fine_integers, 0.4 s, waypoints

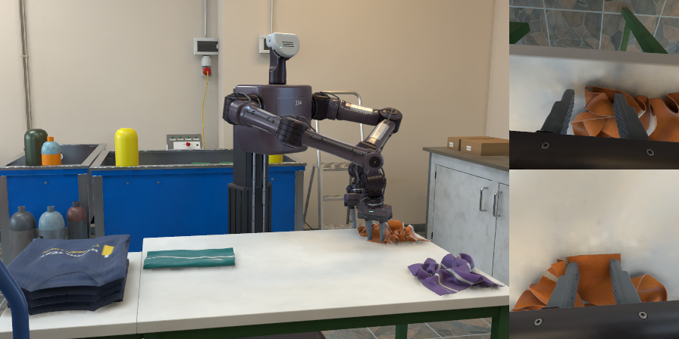R 535 34 815, -1 18 -98, -98 -20 -2, 35. L 416 103 823, 23 -15 -96, 53 85 0, 45. Base. Camera 1641 -1493 1349, -75 65 -16, 65 76 0
53538,3377,81531,-23357,18943,1842,3548,41607,10254,82275,7983,27604,-1171,4514,0,0,0

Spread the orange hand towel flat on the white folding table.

53702,3348,81334,-23302,18899,1717,3449,41647,10222,82329,7966,27561,-1097,4514,-14,-41,-4
